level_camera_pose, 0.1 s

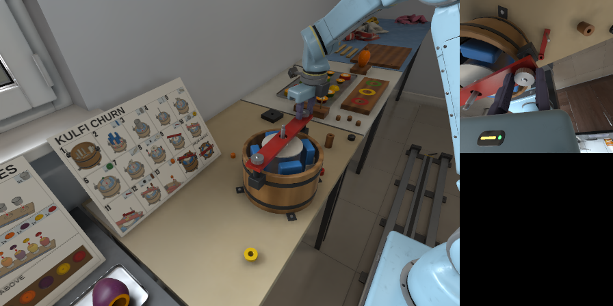R 210 366 648, 0 100 0, 80 0 60, 36. Base. Camera 564, -4 62 78, 100 6 0
R553591412500600500580500560036 B500500500

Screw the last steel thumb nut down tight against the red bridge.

R551591414500600500543500590036
